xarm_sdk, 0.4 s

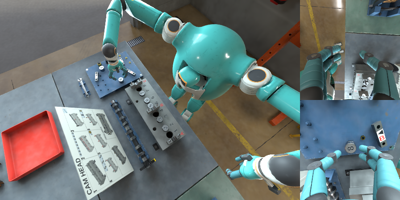R 365 -383 61, 0 1 -100, -95 32 1, 44, tips 0 -31 146, 12 30 147, -12 30 147. L 380 384 211, 0 1 -100, 97 -26 -1, 46, tips 0 33 146, 12 -31 147, -12 -31 147. Base. Camera 597 123 822, -29 -29 -91, -68 73 -1
right.set_servo_cartesian([365.3, -383.3, 61.2, 179.6, 0.4, -109.0])
right.set_gripper_position(294)
right.move_thumb(0.0, -30.8, 145.5)
right.move_index(11.5, 29.8, 146.6)
right.move_middle(-11.5, 30.1, 146.9)
left.set_servo_cartesian([380.3, 383.9, 211.4, -179.7, -0.4, 75.1])
left.set_gripper_position(311)
left.move_thumb(0.0, 32.7, 145.8)
left.move_index(11.5, -30.5, 146.7)
left.move_middle(-11.5, -30.5, 146.7)
base.move(0.0, 0.0, 0.0)

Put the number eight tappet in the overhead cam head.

right.set_servo_cartesian([363.6, -382.9, 37.7, 179.6, 0.4, -109.0])
right.set_gripper_position(296)
right.move_thumb(0.0, -30.9, 145.5)
right.move_index(11.5, 29.9, 146.5)
right.move_middle(-11.5, 30.2, 146.9)
left.set_servo_cartesian([380.1, 383.6, 211.5, -179.7, -0.4, 75.1])
left.set_gripper_position(312)
left.move_thumb(0.0, 32.7, 145.9)
left.move_index(11.5, -30.9, 146.8)
left.move_middle(-11.5, -30.9, 146.8)
